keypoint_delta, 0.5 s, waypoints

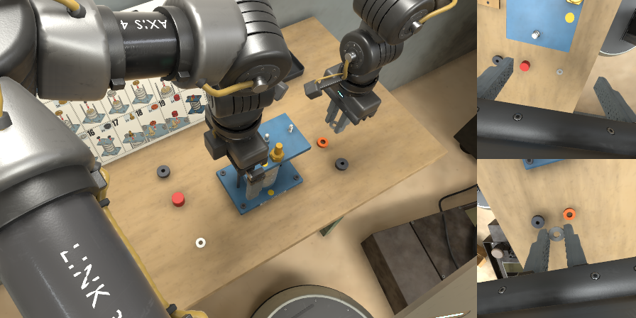R 223 598 429, 0 100 1, -50 -1 86, 21. L 8 526 285, 0 100 0, 50 0 -87, 110. Camera 739, 2 87 49, 100 -3 0

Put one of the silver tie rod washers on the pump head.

R420428471495500508506501490 L446589438500499500500499500
